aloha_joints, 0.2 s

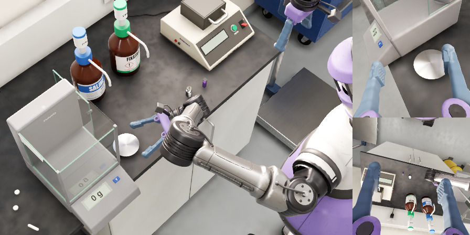R joints 162 0 -112 61 -18 111 -119, 309 11 510, 0 0 -100, 0 100 0, 100. L joints 111 27 -138 103 -123 101 143, 544 361 88, 37 84 -39, 92 -40 1, 100. Torso joints 218. Camera -91 896 1541, 36 -40 -85, -71 -70 3
[1.945, 0.464, -2.413, 1.797, -2.143, 1.768, 2.498, 1.00, 2.824, 0.000, -1.947, 1.066, -0.317, 1.936, -2.081, 1.00, 0.218]

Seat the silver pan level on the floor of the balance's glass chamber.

[1.876, 0.457, -2.383, 1.721, -2.222, 1.719, 2.438, 1.00, 2.824, 0.000, -1.947, 1.065, -0.316, 1.937, -2.081, 1.00, 0.218]
